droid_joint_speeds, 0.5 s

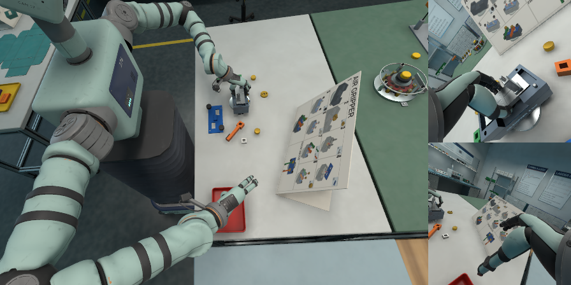R joints 109 105 -142 123 -138 -17 -107, 387 -307 1086, 14 50 -85, 88 32 34, 81, tips 13 -10 103, 18 89 104, 3 90 105. L joints 46 54 -68 118 48 -86 105, 433 166 930, 0 0 -100, -100 0 0, 35, tips 13 -17 104, 18 -64 105, 3 -65 105. Torso joints 358. Base. Camera 386 -480 1714, -9 46 -88, 99 -3 -12

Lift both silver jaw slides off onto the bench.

[0.00, 0.00, 0.00, 0.00, 0.00, 0.00, 0.00, 0.00, 0.000, 0.000, 0.000, 0.000, 0.000, 0.000, 0.000, 0.000, 0.000, 0.00, -0.01, 0.00, -0.01, 0.00, 0.00, 0.00, 0.77, -0.001, -0.015, -0.006, -0.001, 0.013, -0.003, -0.001, 0.012, -0.003, 0.000, 0.000, 0.000, 0.000]
